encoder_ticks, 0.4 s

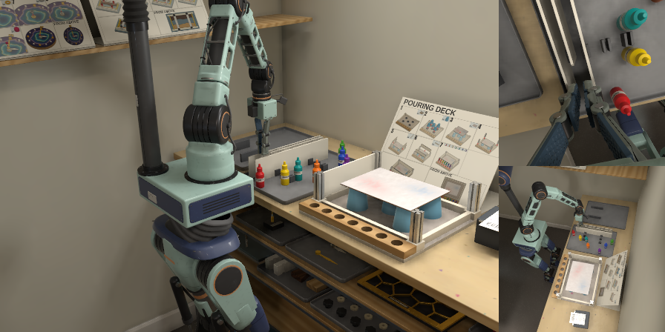R joints -35 28 -2 112 2 39 32, 405 248 973, 0 1 -100, -1 -100 -1, 9. Torso joints 428. Base. Camera -726 -1227 1647, 55 75 -37, 80 -60 -4
1649,2371,2023,3328,2074,2491,2413,9,428,0,0,2048

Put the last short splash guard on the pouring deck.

1650,2385,2024,3330,2074,2474,2413,1,428,0,0,2048
